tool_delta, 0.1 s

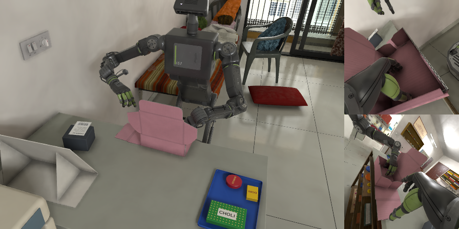R -209 794 1295, 28 90 -34, 59 -44 -68, 81, tips 15 -12 123, 20 102 125, 4 66 117, -12 51 108, -21 40 89. L 43 906 1125, -2 100 -1, 96 2 -28, 79, tips 15 1 125, 21 -93 125, 4 -94 126, -13 -93 121, -28 -95 107. Base. Camera 1703, 1 55 84, 100 -3 0

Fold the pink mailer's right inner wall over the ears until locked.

R500500501500500500515t500500500i502504499m500539508r500547516l492558516 L502501514502501500485t500490501i500500500m499502501r500500500l500500501 B500500500
